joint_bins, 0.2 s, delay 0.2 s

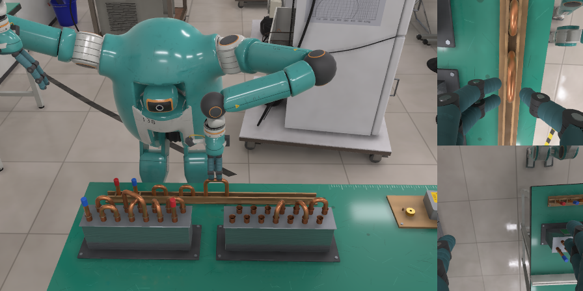R joints 144 100 -85 110 126 -115 -43, 336 -342 1201, 0 0 -100, 0 100 0, 126, tips 0 -75 146, 12 74 147, -12 74 147. L joints 106 75 -86 133 94 -76 80, 362 185 914, 0 0 -100, -100 0 0, 21, tips 0 20 145, 12 -18 146, -12 -19 147. Torso joints 441. Base. Camera 1313 234 1748, -79 -3 -61, -3 100 -1

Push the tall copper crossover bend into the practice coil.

128 128 128 128 128 128 128 255 128 128 128 128 128 128 128 128 128 124 126 126 128 122 130 129 42 128 128 128 128 128 128 128 128 128 128 128 128 128
